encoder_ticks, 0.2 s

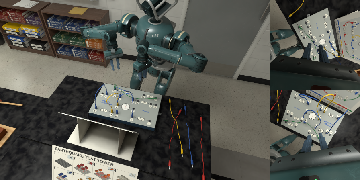R joints 90 34 -70 115 -89 90 22, 411 -50 1097, 18 28 -94, 85 -52 1, 26. L joints 111 41 -89 111 -73 101 -33, 398 153 1116, 3 7 -100, 97 -24 1, 26. Torso joints 413. Base. Camera 1106 581 1883, -56 -38 -73, -58 81 2
3074,2437,1254,3358,1035,3075,2301,26,3306,2509,1037,3309,1221,3196,1676,26,413,0,0,2048

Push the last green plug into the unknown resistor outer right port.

3056,2365,1266,3338,1055,3041,2174,26,3304,2553,1048,3188,1232,3200,1692,26,413,0,0,2048
